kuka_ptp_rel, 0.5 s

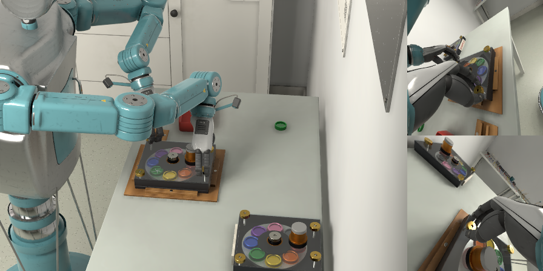R joints 91 -6 -96 59 71 -116 156, 519 -48 61, 0 0 -100, -5 -100 0, 19, tips 15 29 124, 24 64 126, 6 63 125. L joints 87 48 -100 141 41 -59 53, 350 79 63, 0 0 -100, -62 78 0, 16, tips 15 -32 124, 24 -63 125, 6 -61 124. Torso joints 268. Base. Camera 690 -1465 1150, -10 82 -57, 99 12 -1

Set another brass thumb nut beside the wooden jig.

R: PTP_REL {A1 0.00, A2 0.04, A3 0.01, A4 0.07, A5 0.01, A6 0.00, A7 0.03}
R: GRIP(1.9)
R: SET_thumb({thumb_x 0.9, thumb_y 10.5, thumb_z -2.3})
R: SET_index({index_x -1.0, index_y -3.5, index_z -1.6})
R: SET_middle({middle_x 0.0, middle_y -3.8, middle_z -1.6})
L: GRIP(1.1)
